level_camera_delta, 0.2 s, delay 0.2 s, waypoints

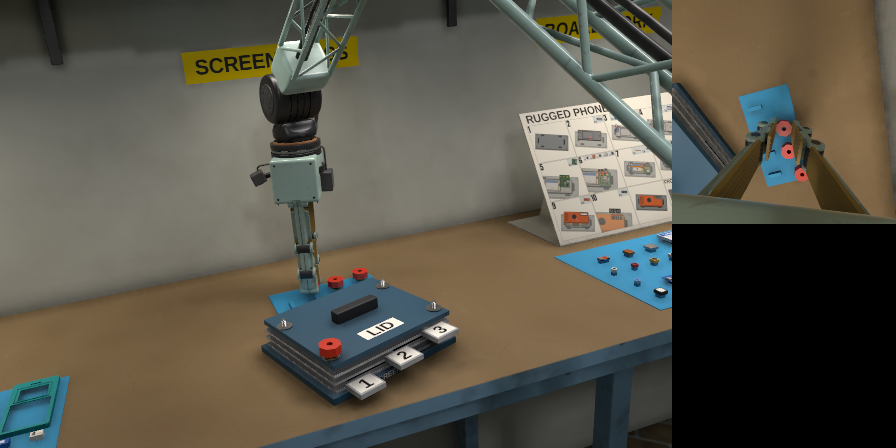R -88 441 1028, 0 100 0, 7 0 100, 28. Base. Camera 1277, -3 31 95, 100 9 0

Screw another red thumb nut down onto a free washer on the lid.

R500494500500500500473 B500500500
